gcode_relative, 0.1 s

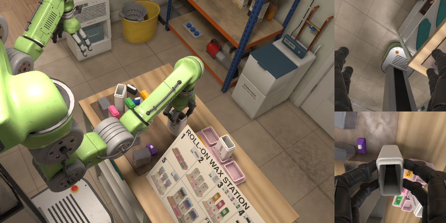R 524 -185 190, -1 0 -100, 100 4 -1, 33, tips 18 -24 146, 18 25 146, -18 25 146, -18 -24 146. L 392 348 195, 0 0 -100, 42 -91 0, 126, tips 18 74 147, 18 -74 147, -18 -74 147, -18 74 147. Base. Camera 14 -590 1133, 42 38 -82, 77 -63 10

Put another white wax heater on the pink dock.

T1 G91 G1 X20.4 Y-10.7 Z7.4 A-0.1 B-0.1 C-1.0 S18.1
